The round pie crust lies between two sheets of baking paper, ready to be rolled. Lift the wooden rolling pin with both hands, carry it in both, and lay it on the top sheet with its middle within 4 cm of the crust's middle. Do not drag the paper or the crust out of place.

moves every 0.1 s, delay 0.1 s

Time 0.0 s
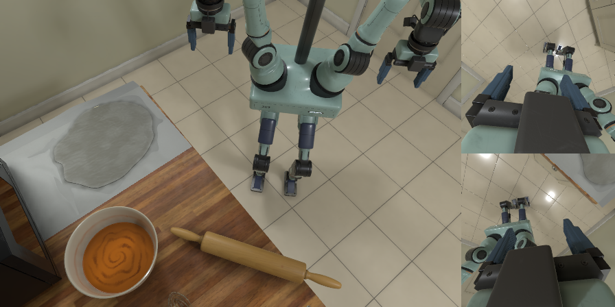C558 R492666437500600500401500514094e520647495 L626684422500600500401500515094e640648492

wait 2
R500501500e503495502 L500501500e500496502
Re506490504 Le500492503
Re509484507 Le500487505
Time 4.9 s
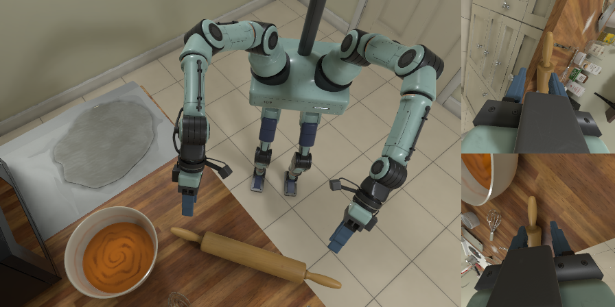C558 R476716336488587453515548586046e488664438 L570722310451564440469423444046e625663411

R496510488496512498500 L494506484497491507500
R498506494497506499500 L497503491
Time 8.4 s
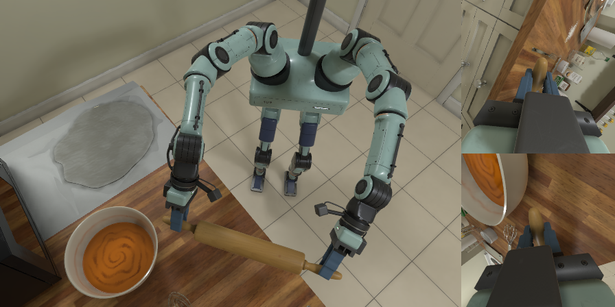C558 R470718327483586451528552581025e491672430 L561717296454560434480421442025e611674405

R476498524500502500500 L475498518499502500500
R467498534500503500500 L465498526499503499500
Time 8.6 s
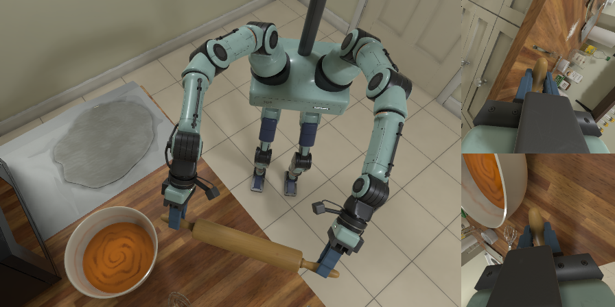C558 R466718331482585451528552581025e488669433 L557717298454560434480421442025e610671407

R459497542500504500500 L456497532499504500500
R455498547501504501500 L452498536499504500500
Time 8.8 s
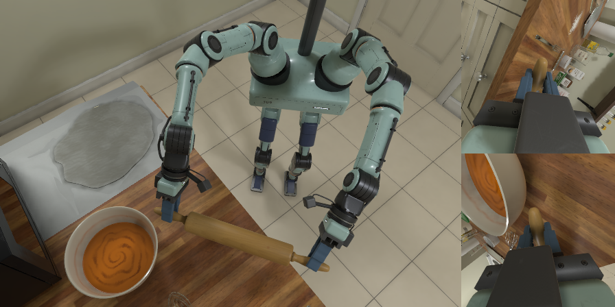C558 R460718337482585451530552580025e484665440 L550717303453559435479421443025e608667409

R453497548500504501500 L449497537499504500500
R453498549500504500500e479484540 L449498537499504499500
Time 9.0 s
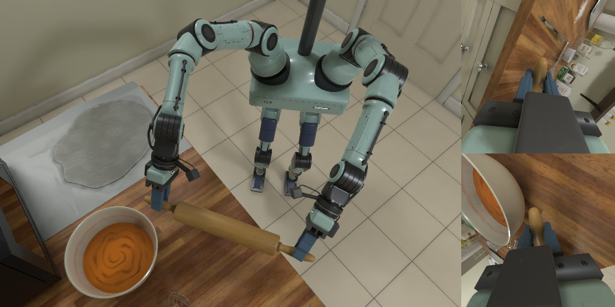C558 R452717345480585452531552579025e480661447 L542717310451559436478420443025e604663412

R452498549500504500500e481486539 L448497537499504499500
R453499549501504500500e483489536 L448498537499504500500
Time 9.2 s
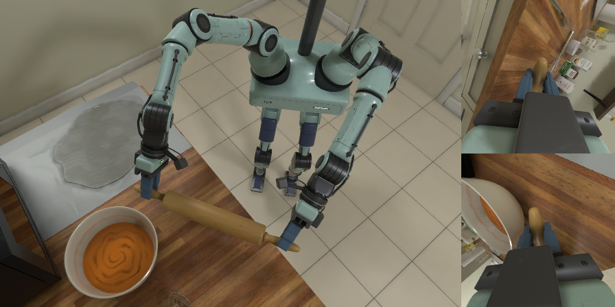C558 R444717354479585452533552579025e477659454 L532717316450559437477420444025e599660415

R453498548500504500500 L448498537499504500500
R453499548501504500500 L449498537499505500500
